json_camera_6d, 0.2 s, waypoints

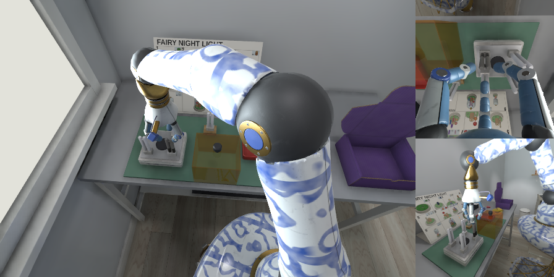R -126 -13 645, -1 56 83, -82 -48 32, 37, tips 0 -27 146, 23 13 146, -23 13 146. Camera 699, 0 -56 -83
{"arm": {"position": [-0.126, -0.013, 0.645], "rotation": [-0.572, 0.676, -0.464, -0.820, -0.476, 0.318], "gripper": 0.037, "thumb": [0.000, -0.027, 0.146], "index": [0.023, 0.013, 0.146], "middle": [-0.023, 0.013, 0.146]}}

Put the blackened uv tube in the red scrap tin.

{"arm": {"position": [-0.127, 0.002, 0.668], "rotation": [-0.572, 0.676, -0.464, -0.820, -0.478, 0.314], "gripper": 0.028, "thumb": [0.000, -0.022, 0.145], "index": [0.017, 0.010, 0.144], "middle": [-0.017, 0.010, 0.144]}}
